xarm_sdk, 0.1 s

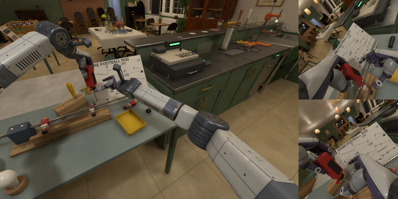R 693 273 251, 4 94 -34, 100 -4 0, 59, tips 15 -3 124, 15 97 125, 7 44 74, -10 41 66, -22 39 60. L 696 324 311, 0 0 -100, -100 4 0, 36, tips 15 -22 124, 21 -72 126, 3 -73 125, -13 -66 122, -27 -67 109. Base. Head 2 38. Camera 137 3 597, 79 3 -62, 4 -100 0
right.set_servo_cartesian([692.9, 273.5, 251.1, -179.7, -69.8, 87.3])
right.set_gripper_position(518)
right.move_thumb(15.0, -3.3, 124.2)
right.move_index(15.2, 96.5, 125.4)
right.move_middle(6.6, 43.9, 73.7)
right.move_ring(-9.7, 40.5, 65.7)
right.move_little(-21.6, 39.4, 59.6)
left.set_servo_cartesian([696.1, 324.2, 311.1, -180.0, 0.2, -92.2])
left.set_gripper_position(315)
left.move_thumb(15.1, -22.0, 124.2)
left.move_index(20.9, -72.4, 125.7)
left.move_middle(3.4, -72.6, 125.3)
left.move_ring(-12.6, -65.7, 122.0)
left.move_little(-27.4, -67.3, 109.5)
base.move(0.0, 0.0, 0.0)
head.move(2.0, 38.1)

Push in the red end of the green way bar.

right.set_servo_cartesian([692.7, 279.5, 249.1, -179.8, -69.9, 87.4])
right.set_gripper_position(516)
right.move_thumb(15.2, -3.0, 124.1)
right.move_index(15.2, 96.7, 125.3)
right.move_middle(6.6, 43.9, 73.8)
right.move_little(-21.4, 39.5, 59.7)
left.set_servo_cartesian([695.6, 324.2, 312.4, -179.9, 0.2, -92.2])
left.set_gripper_position(183)
left.move_thumb(19.1, -61.2, 108.3)
left.move_index(20.2, -46.4, 117.6)
left.move_middle(4.0, -57.7, 120.3)
left.move_ring(-12.3, -64.3, 121.7)
left.move_little(-27.2, -68.0, 109.4)
base.move(-0.1, 0.1, 0.0)
